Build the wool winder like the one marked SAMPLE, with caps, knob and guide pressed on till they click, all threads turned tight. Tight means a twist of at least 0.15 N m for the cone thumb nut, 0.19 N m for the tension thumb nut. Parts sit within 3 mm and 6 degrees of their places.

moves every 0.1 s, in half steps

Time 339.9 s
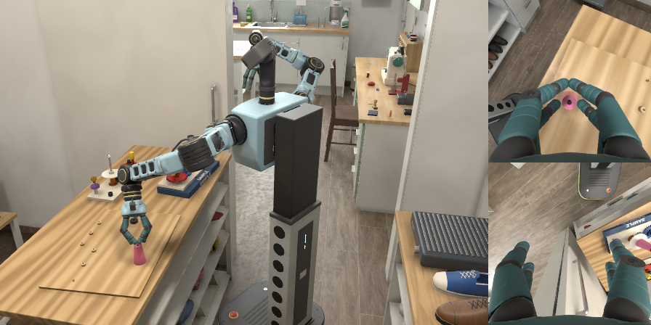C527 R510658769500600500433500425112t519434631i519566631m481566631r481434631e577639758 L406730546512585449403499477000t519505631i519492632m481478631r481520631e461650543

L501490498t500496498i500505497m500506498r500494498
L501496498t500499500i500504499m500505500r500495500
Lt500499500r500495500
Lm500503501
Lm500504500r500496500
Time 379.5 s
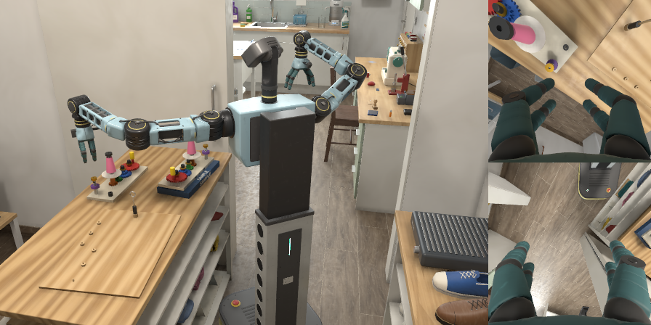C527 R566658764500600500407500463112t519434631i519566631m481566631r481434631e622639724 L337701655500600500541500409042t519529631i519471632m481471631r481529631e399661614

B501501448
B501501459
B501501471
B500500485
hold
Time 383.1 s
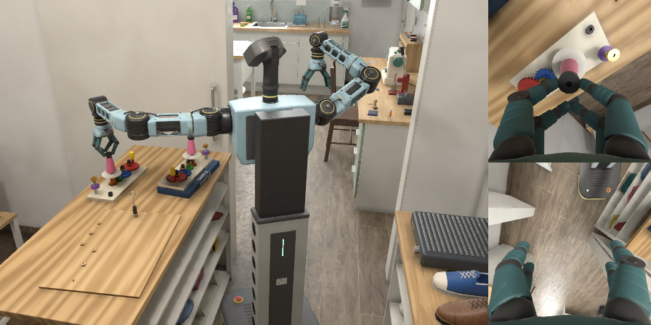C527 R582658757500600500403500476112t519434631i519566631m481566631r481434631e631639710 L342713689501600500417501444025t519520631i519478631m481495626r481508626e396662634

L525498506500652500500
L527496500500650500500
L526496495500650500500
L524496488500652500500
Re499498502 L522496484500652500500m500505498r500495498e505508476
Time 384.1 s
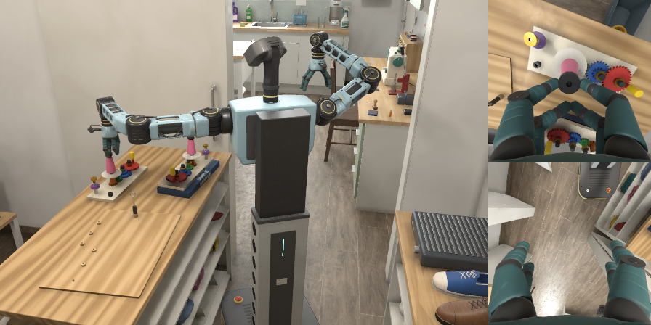C527 R582658757500600500403500476112t519434631i519566631m481566631r481434631e632639710 L350713685500600499502501600025t518520631i519479631m481495626r481508627e398663626

L491498471500652500500i500520493m500502499r500497499e507504488
L486498475502652501500t500488496i500518493m500501499r500498499e504506491
L481498479502650501500i500517494e501504496
L479496482502650501500t500489497m500501500r500499500e499502502
L477496488500650500500t500488496i500518494m500503499r500497499
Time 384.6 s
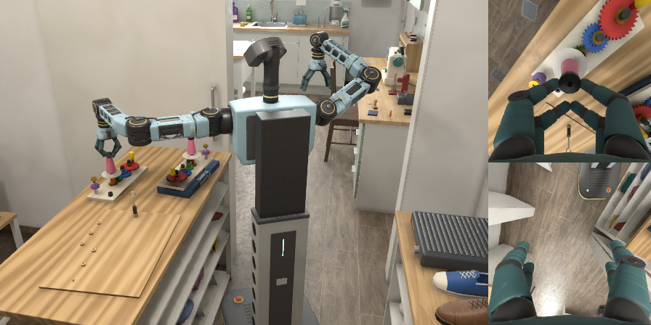C527 R582658757500600500403500476112t519434631i519566631m481566631r481434631e631639710 L347713681500600500590500544025t518521631i519479631m481494626r481508627e398663624

L475498494500650500500t500486495i500520493m500505498r500495498
L474498498500650500500i500519493m500504498r500496498
L476496502502644501500t500487496i500517494m500502499r500498499
L485496504502604501500t500488497i500515495m500500499r500499500
Lt500489497m500499500r500501500
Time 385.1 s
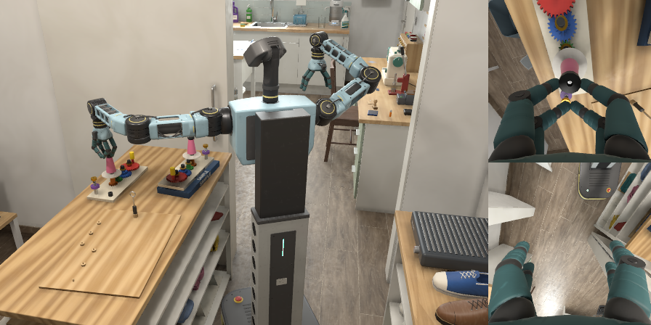C527 R582658757500600500403500476112t519434631i519566631m481566631r481434631e631639711 L343713681500600500588500452025t518521631i519479631m481494626r481508627e397663627

L497496500i500514495
Lt500490497i500513496m500499501r500501500
hold
Lt500488496i500515495m500501500r500498499
Lt500494499i500508498r500499500
L502498501t499500500i500500499m500500499r500500501
Lt500502500i500498500m500498500r500503501
L503500500t500504499i500496499m500495500r500505500
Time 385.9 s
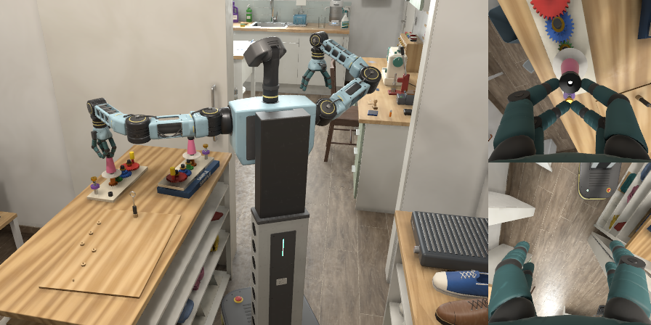C527 R582658757500600500403500476112t519434631i519566631m481566631r481434631e631639710 L342713681500600500585500448029t518523632i519478631m481493627r481509628e397662628

L505500496500474500500t500508499i500491500m500485502r500513501
L512500494500428500500t500508499i500493500m500483503r500514502
L519498494500386500500t500503500i500496500m500485503r500513503
Re500498500 L525498496500362500500m500490502r500509502e506508482
L527498500500354500500m500494501
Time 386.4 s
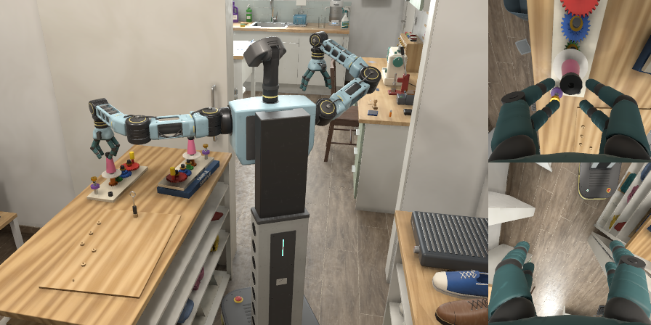C527 R582658757500600500403500476112t519434631i519566631m481566631r481434631e631639710 L345713680500600500600500498042t518530631i519471631m481476630r481525630e398663625

L526498505500350500500m500496501r500504501
L523498509500350500500
L519498514500350500500
L515498516500350500500
L510498520500348500500
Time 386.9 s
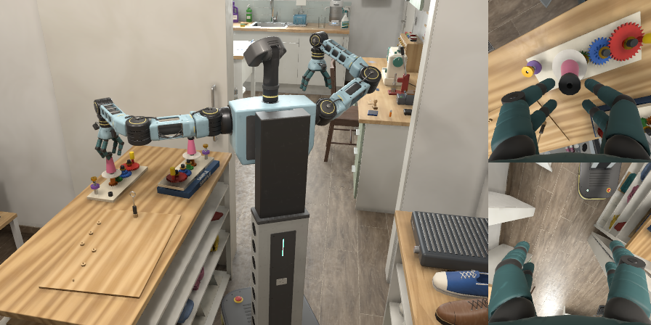C527 R582658757500600500403500476112t519434631i519566631m481566631r481434631e631639710 L349713683500600500549500587041t518529631i519471631m481472631r481528631e398663625

L507498520500348500500
L502498521500350500500
L496498522500350500500
L493500520500350500500
L487498518500350500500
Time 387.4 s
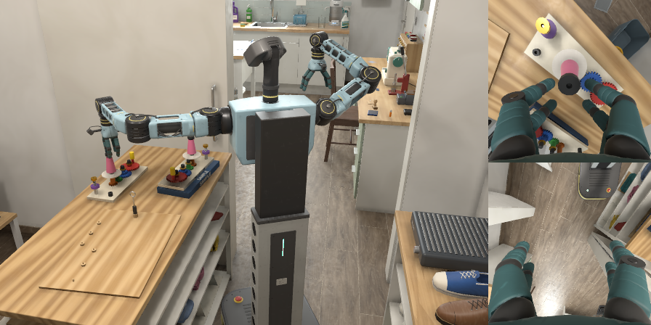C527 R582658757500600500403500476112t519434631i519566631m481566631r481434631e631639710 L349713688501600500445501584041t518529631i519471631m481472631r481528631e397662629

L483498513499350502500
L481498509499350502500
L479498505499350502500
L478498499500350500500
L479498495502350501500
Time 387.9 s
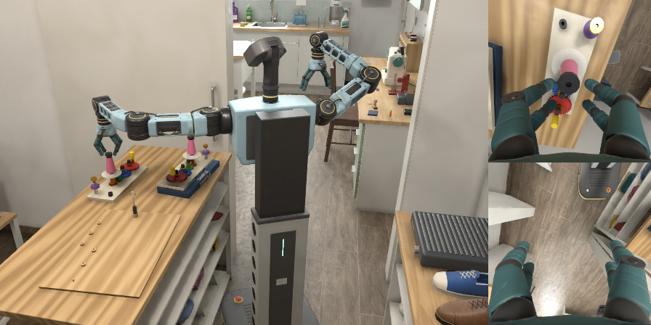C527 R582658757500600500403500476112t519434631i519566631m481566631r481434631e631639710 L344713690501600500400501491041t518529631i519471631m481472631r481528631e396661633

L481498489502348501500
L485498484500350500500
L487498481500350500500
L491498478500350500500
L495498476500350500500
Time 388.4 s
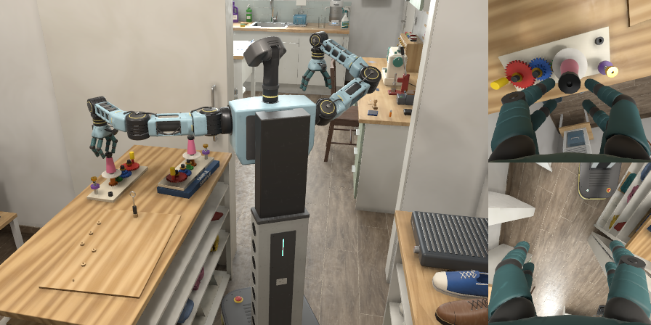C527 R582658757500600500403500476112t519434631i519566631m481566631r481434631e631639710 L341713687500600500462500407041t518529631i519471631m481472631r481528631e396661634

Re500500503 L499498474500350500500e503508482
L504498478500376500500
L505498486500420500500
hold
hold
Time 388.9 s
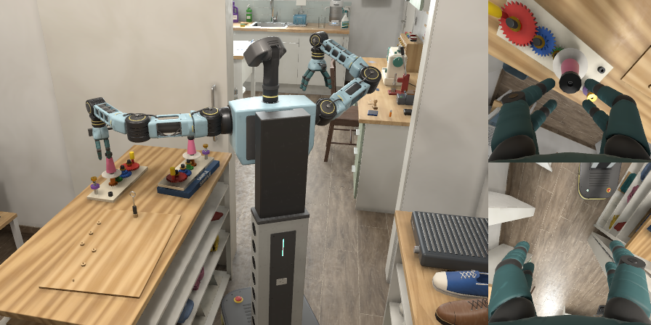C527 R582658757500600500403500476112t519434631i519566631m481566631r481434631e631639710 L341713683500600500537500407041t518529631i519471631m481472631r481528631e397662631

hold
hold
L501498496t500494500i500506500m500504500r500495500
Lt500490500i500510500
L502500494t500495500i500505500m500504500r500495500
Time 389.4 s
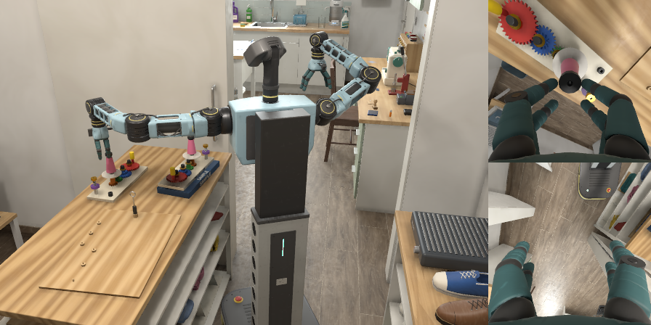C527 R582658757500600500403500476112t519434631i519566631m481566631r481434631e631639710 L340713683500600500539500408029t518523631i519477631m481475631r481525631e397662631

L502500497t500495500i500505500m500504500r500495500
Lt500501500i500499500m500504500r500495500
L503498500500508500500m500504500r500495500
L501498506500548500500m500504500
L499498514500594500500t500493498i500509498m500506498r500493498
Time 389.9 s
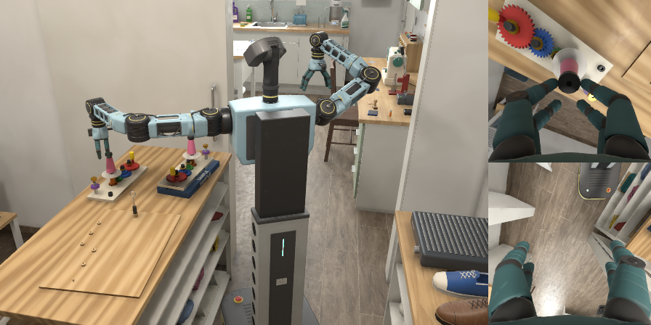C527 R582658757500600500403500476112t519434631i519566631m481566631r481434631e631639710 L340713683500600500525500403031t518523631i519476631m481480631r481519631e397662631

L501498518500630500500t500488497i500517495m500513496r500487495
L506498522500644500500t500484495i500524492m500518493r500481492
L512498521502650501500t500487495r500485493
L517498517502650501500t500486495i500524491m500510496r500490496
L521498515500652500500
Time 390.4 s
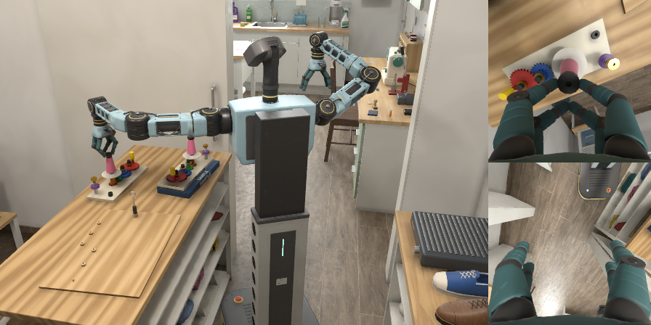C527 R582658757500600500403500476112t519434631i519566631m481566631r481434631e631639710 L341713688500600500430501429025t518519630i519478631m481493626r481505626e396662634

L524498511500650500500
L526496505500650500500
L528496499500650500500
L528496493500652500500
L525498486500652500500
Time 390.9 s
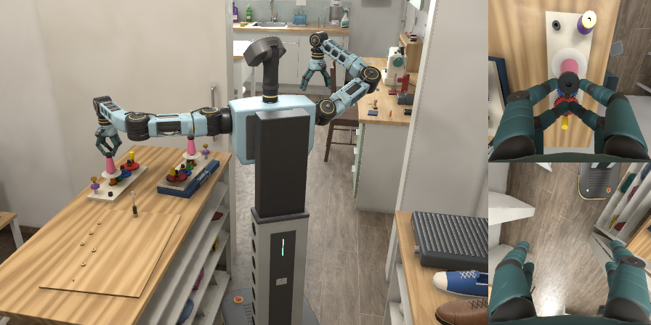C527 R582658757500600500403500476112t519434631i519566631m481566631r481434631e632639710 L346713690501600500405501530025t518519630i519478631m481493627r481505626e396662632

Re499498502 L523498482500650500500t500487496i500522492m500505498r500495498e505508476
L519496477500650500500
L513498475500650500500m500504498r500496498
L509498472500650500500t501488496i500520493m500503499r500497499
L504498471500650500500t501489496i500518494m500501499r500499499
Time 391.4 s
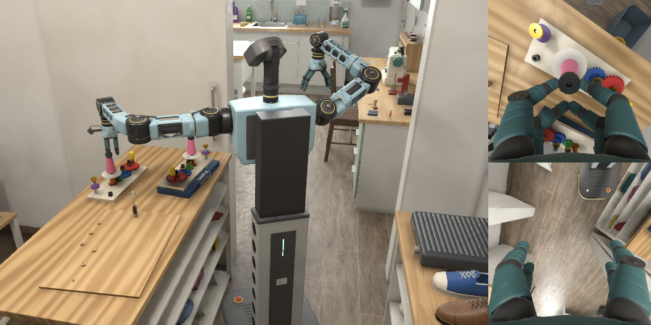C527 R582658757500600500403500476112t519434631i519566631m481566631r481434631e632639710 L350713686500600500482500598025t518520631i519479631m481492627r481505627e398663627

L499498472500650500500t501490497i500516495m500501500r500501500
L491498471500650500500i500515495m500499500e506504489
L486498475500650500500t500488496i500517494m500503499r500498499e505506494
L482498477500650500500t500485495i500520492m500505497r500494497e501504496
L479498482502650501500t500484495i500521492m500507497e499500502
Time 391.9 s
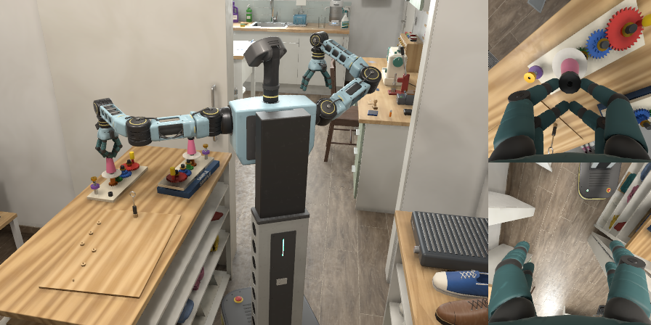C527 R582658757500600500403500476112t519434631i519566631m481566631r481434631e631639710 L348713681500600499579500562025t519521631i519479631m481493627r481506626e398663624

L477498488502650501500t500485495m500506497e498500506
L476498492502650501500i500520493m500505498
L474498498500650500500t500486495i500519493m500504498r500496498
L476496502500644500500
L485496504500604500500t500486496m500503499r500497499
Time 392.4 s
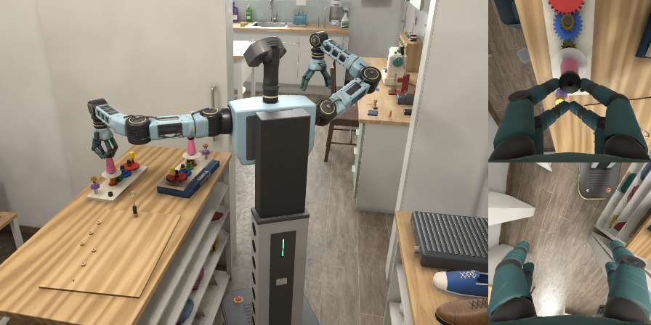C527 R582658757500600500403500476112t519434631i519566631m481566631r481434631e631639710 L343713680501600500592499462025t519521631i519479631m481493626r481505626e398663626

hold
hold
Lt500487496i500517494m500503499r500497499
Lt500488496i500515495m500501500r500499500
L501498498t499490497i501513496m500499501r500501501
Lt500495499i500507498m500499500r500501500
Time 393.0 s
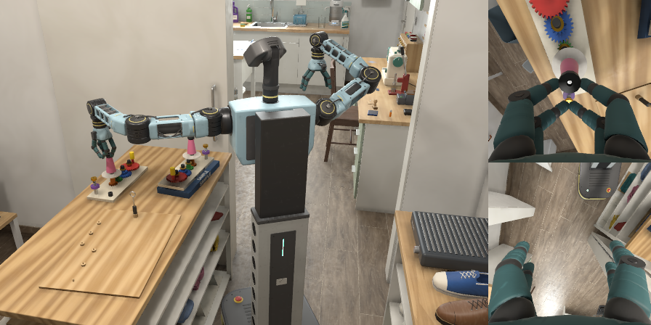C527 R582658757500600500403500476112t519434631i519566631m481566631r481434631e631639710 L343713681500600500585499448025t519521631i519479631m481492627r481506627e397663627

Lt500499500i500501500m500501500r500499500
L503500500t500502500i500498500m500499500r500501500
Lt500504500i500496500m500496500r500504500
L507500498502474501500t500509500i500491500m500487502r500515502
L512498494502428501500t500509500m500484503r500517503
L520498493500386500500t500504500i500496500m500486503r500516503
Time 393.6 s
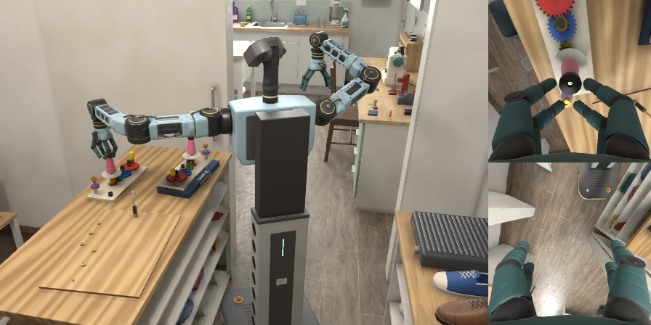C527 R582658757500600500403500476112t519434631i519566631m481566631r481434631e631639710 L343713681500600500592500461041t519529632i519472632m481483629r481517629e398663627

Re500498500 L524498495500362500500m500490502r500511502e505506484
L527498500500354500500t500498500i500501500m500494501e504508488
L525498506500350500500r500504501
L523498509500350500500
L519498514500350500500
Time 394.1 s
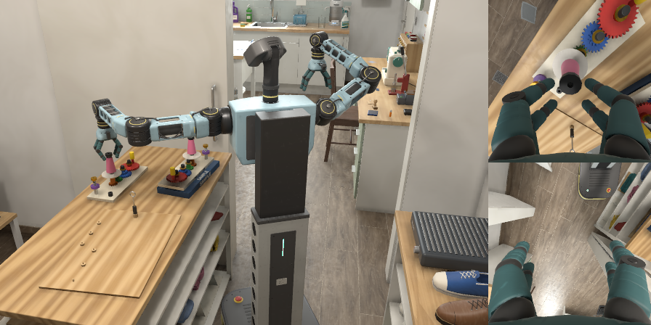C527 R582658757500600500403500476112t519434631i519566631m481566631r481434631e631639710 L348713681500600500581500559042t519529632i519471632m481473631r481528631e399663624

L516498519500350500500m500499500
L512498521500348500500
L506498522500348500500
L502498521500350500500
L497498520500350500500
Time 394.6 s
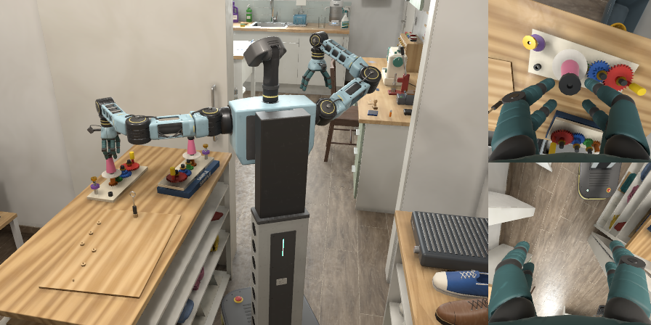C527 R582658757500600500403500476112t519434631i519566631m481566631r481434631e631639710 L349713686500600500485500599042t519529632i519471632m481472631r481528631e398662626

L491498518500350500500
L488498516500350500500
L483498513500350500500
L481498509499350502500
L479498505499350502500
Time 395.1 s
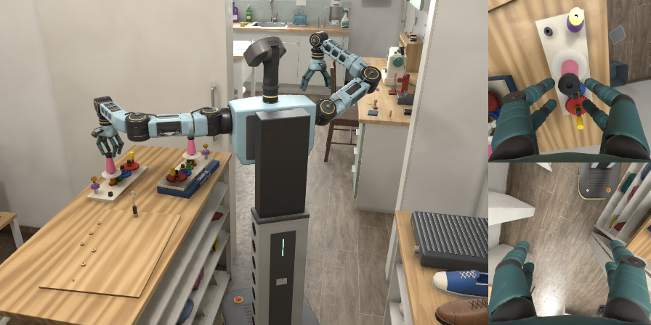C527 R582658757500600500403500476112t519434631i519566631m481566631r481434631e631639710 L346713689501600500406501533042t519529632i519471632m481472631r481528631e396662631

L478498499499350502500
L479498495502350501500
L481498489502348501500
L482498484500348500500
L487498481500350500500
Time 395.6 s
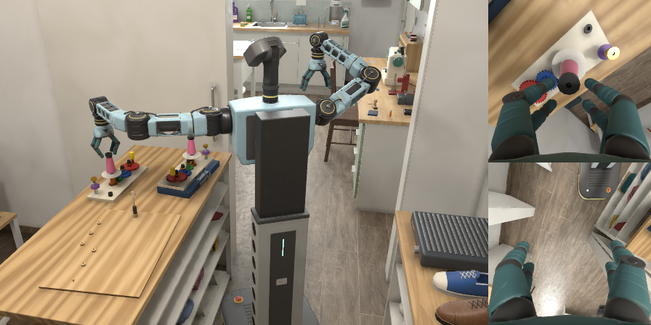C527 R582658757500600500403500476112t519434631i519566631m481566631r481434631e631639710 L342713688500600500427500432042t519529632i519471632m481472631r481528631e396661634

L491498478500350500500
L495498476499350502500
L499498474500350500500e503504482
Re499502502 L504498478500376500500e502508484
L503498485500422500500
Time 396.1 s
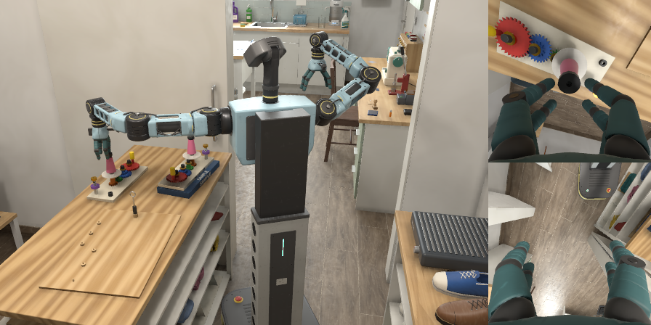C527 R582658757500600500403500476112t519434631i519566631m481566631r481434631e631639710 L340713684500600500523500403042t519529632i519471632m481472631r481528631e396662631

L503498492500464500500
hold
hold
hold
Lt500494500i500506500m500505500r500495500
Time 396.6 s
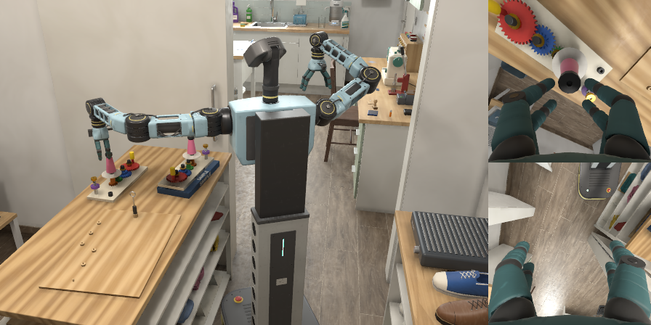C527 R582658757500600500403500476112t519434631i519566631m481566631r481434631e631639710 L340713683500600500538500408041t519529632i519471632m481472631r481528631e397662631

hold
L503498500t500494500i500506500r500495500
Lt500494500i500506500m500505500r500495500
Li500505500m500505500r500495500
Lt500499499i500501499
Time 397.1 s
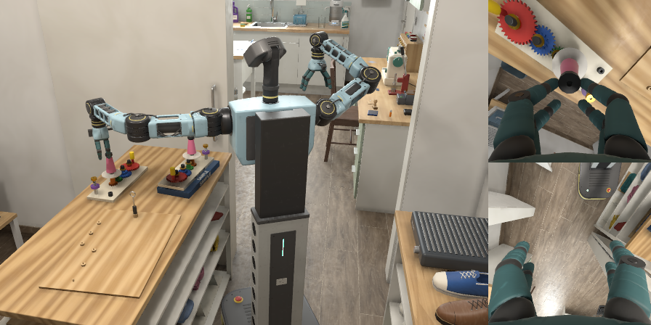C527 R582658757500600500403500476112t519434631i519566631m481566631r481434631e631639710 L341713683500600500538500408028t519522632i519478632m481479631r481521631e397662631

Lt500494498i500509497m500506498r500493498
Lt500488496i500517494m500513496r500486495
Lt500484494i500523491m500518492r500481492
Lr500485493
L504498498500498500500t500484494i500523491m500510496r500490496
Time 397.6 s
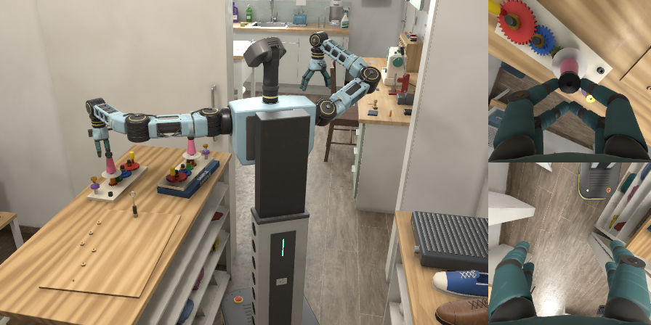C527 R582658757500600500403500476112t519434631i519566631m481566631r481434631e631639710 L341714683500600500538500408025t519520631i519479631m481493626r481506626e397662631

Lm500506498r500494498
L503496500500508500500i500524491r500495498
L502496507500550500500
L501496516500596500500t500485495i500522492m500505498
L503496520500630500500t500486495i500521492m500503498r500497498
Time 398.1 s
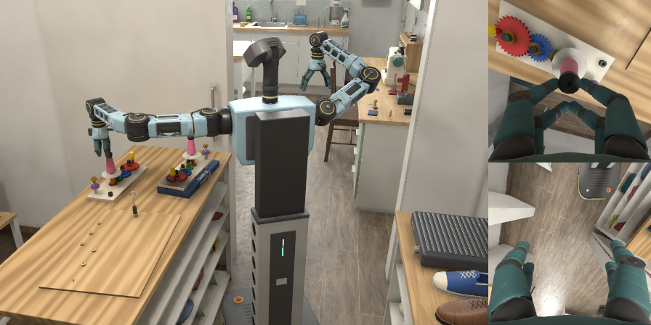C527 R582658757500600500403500476112t519434631i519566631m481566631r481434631e631639710 L340713684500600500507500400025t519520631i519479631m481493626r481506626e396662632

L506496522500644500500t500487496i500521493m500503499r500498499
L512496521500648500500i500520493m500502499
L517496517500650500500
L522498514500650500500
L524496511500650500500t500488496i500519493m500501499r500499499
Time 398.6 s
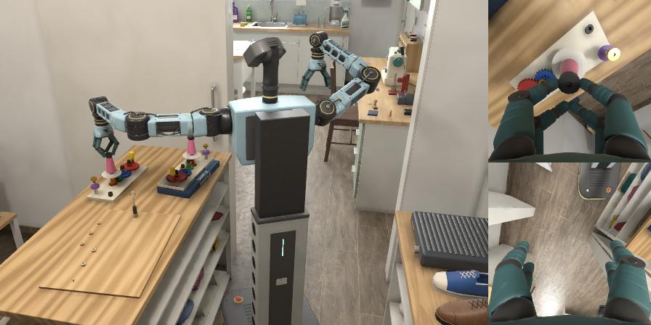C527 R582658757500600500403500476112t519434631i519566631m481566631r481434631e631639710 L342714689500600500422500437025t519520631i519479631m481493627r481506626e396662634

L526496505500650500500t500489497i500518494
L527496500500652500500m500500501r500500501
L528496493500652500500t500488497i500519494m500501500r500499500
Re500500503 L526498489500650500500t500488496e505506479
L522498484500650500500t500489497i500517495m500500499r500500499
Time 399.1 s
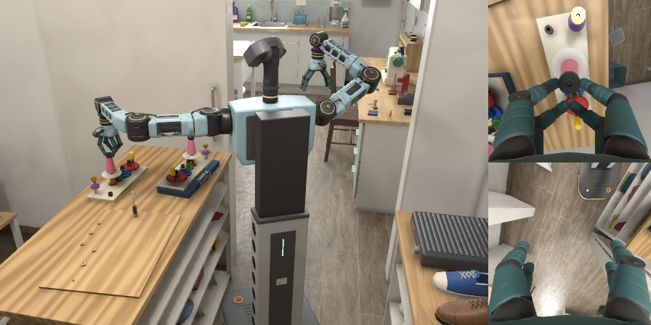C527 R582658757500600500403500476112t519434631i519566631m481566631r481434631e631639710 L348713689500600500413500549025t519520631i519479632m481492627r481507627e397662631

L518498479500650500500t500491498i500513496m500497501r500503501
L513498475500650500500t500494498i500511497m500494502r500506502
L510498473500650500500t500495499i500509498m500493503r500507503
L504498471500650500500i500508498m500493503r500507503
L499498472500650500500t500494498i500510497m500497501r500503501e506504485
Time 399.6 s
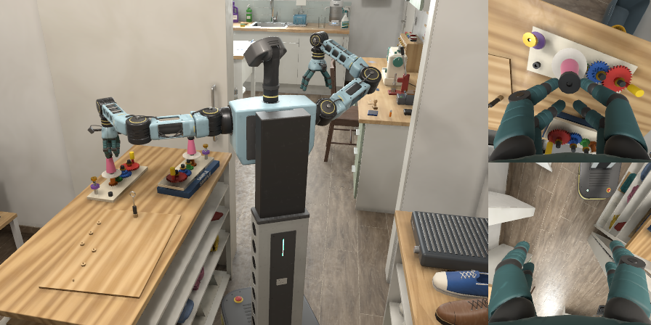C527 R582658757500600500403500476112t519434631i519566631m481566631r481434631e631639711 L350713685500600500503500600027t519521632i519478632m481485630r481514630e398663626

L493498472500650500500t500492497i500512496m500501499r500498499e506504489
L488498476500650500500r500498499e505506494
L484498478500650500500t500490497i500514495m500505498r500495498e501504498
L480498483500650500500t500486495i500519493m500510496r500491496
L478498489502650501500t500483494i500523491m500512495r500488495
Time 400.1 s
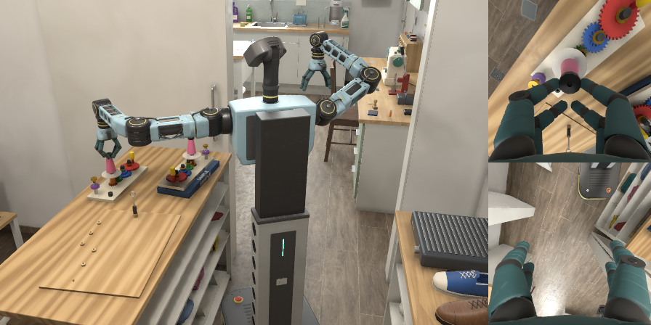C527 R582658757500600500403500476112t519434631i519566631m481566631r481434631e631639711 L348713681501600500585500553026t519521631i519479631m481489628r481510628e398664624

L478498493502650501500
L477496498502650501500t500484495i500522491m500505498r500495498
L479496502502644501500t500486495i500520492m500503499r500497499
L485496504500604500500t500488496i500518494m500501500r500499500
Lt500489497i500516495m500499501r500501501
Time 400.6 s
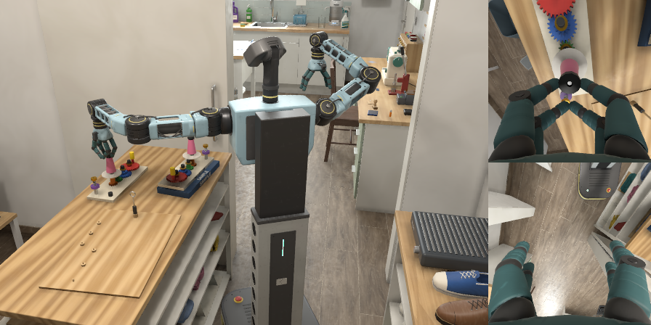C527 R582658757500600500403500476112t519434631i519566631m481566631r481434631e631639711 L343714680500600500590500456025t519521631i519479631m481493627r481506627e398662627

Lt500490497i500514495m500498501r500502501
Lt500491498i500513496m500497501r500503501
Lt500492498i500511496m500496501r500504501
Li500510497m500495501r500505501
Lt500496499i500505499m500499501r500501501
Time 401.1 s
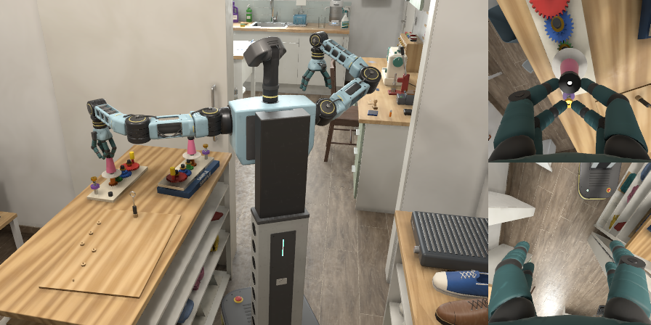C527 R582658757500600500403500476112t519434631i519566631m481566631r481434631e631639711 L343714681500600500586499448026t519521632i519479631m481489628r481510628e397662627

L503498500t500499500i500501500m500502500r500498500
Lt500502500i500498500m500501500r500499500
Lt500504500i500496500m500498500r500502500
L507500498502474501500t500509499i500491499m500488501r500513501
L514500495502428501500m500485502r500515502
Re501500498 L520498493500386500500t500503499i500496499m500486502r500514502e505508484
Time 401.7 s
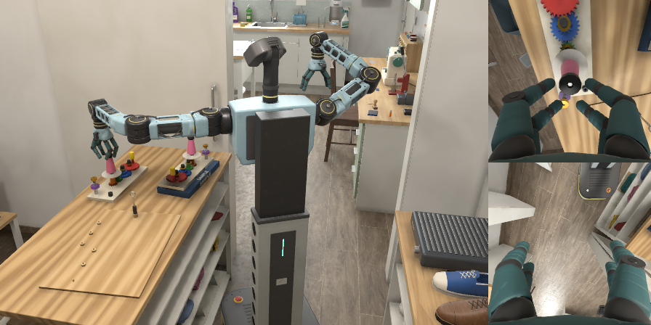C527 R582658757500600500403500476112t519434631i519566631m481566631r481434631e631639711 L344714681500600500595500469043t519530631i519471631m481479630r481520630e398662626

L524498495500362500500r500510502
L524498501500354500500i500501500m500495501
L524498505500352500500m500497501
L523498509500350500500r500502500
L521498513500350500500
